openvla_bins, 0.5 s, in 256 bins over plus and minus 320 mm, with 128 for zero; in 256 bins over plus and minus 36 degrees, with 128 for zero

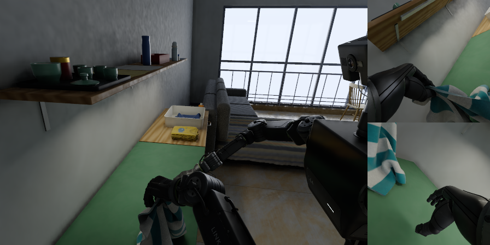R -8 321 964, -28 91 31, -95 -23 -19, 57, tips 13 4 104, 18 74 106, 3 74 105, -10 75 102, -23 76 91. L -78 220 581, -34 76 55, 72 59 -37, 0, tips 12 -30 105, 18 -42 105, 3 -43 107, -10 -38 103, -23 -40 92. Base. Camera 1500, 2 -94 -35

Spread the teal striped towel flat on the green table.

128 128 128 128 128 128 182 128 128 128 128 128 128 128 128 128 128 128 128 128 128 128 132 113 120 125 122 122 0 128 128 128 128 128 128 128 128 128 128 128 128 128 128 128 128 128 128
